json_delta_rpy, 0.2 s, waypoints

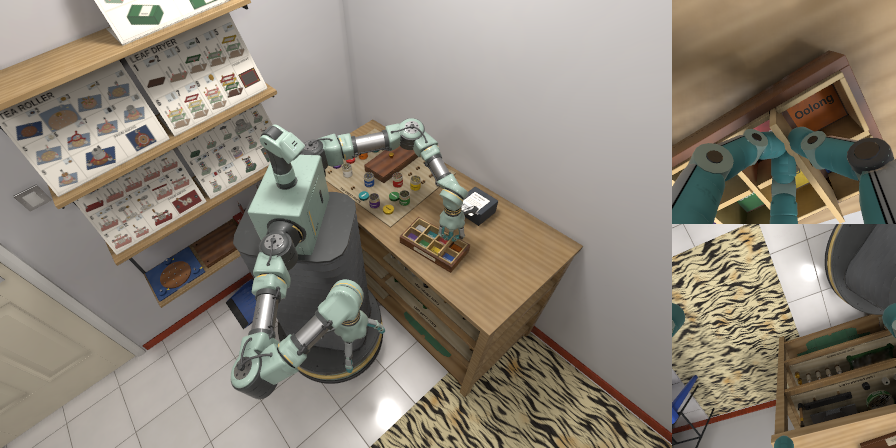R 298 -400 259, 0 0 -100, 0 100 0, 142, tips 0 -82 147, 71 41 147, -71 41 147. L 561 143 68, 4 -2 -100, 85 -53 5, 1, tips 0 12 146, 5 -4 145, -6 -4 145. Base. Camera 486 -814 1306, -24 60 -76, 97 21 -14

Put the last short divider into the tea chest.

{"right": {"position": {"x": 0.0, "y": 0.2, "z": 0.1}}, "left": {"position": {"x": -0.2, "y": -0.1, "z": -2.0}, "rotation": {"roll": -0.6, "pitch": 0.3, "yaw": 0.0}, "grip": 0.02, "thumb": {"thumb_x": 0.0, "thumb_y": -14.2, "thumb_z": -7.8}, "index": {"index_x": -16.6, "index_y": 10.1, "index_z": -12.2}, "middle": {"middle_x": 16.5, "middle_y": 9.9, "middle_z": -11.5}}, "base": {"forward": -0.1, "left": 0.1, "turn_left": 0.0}}
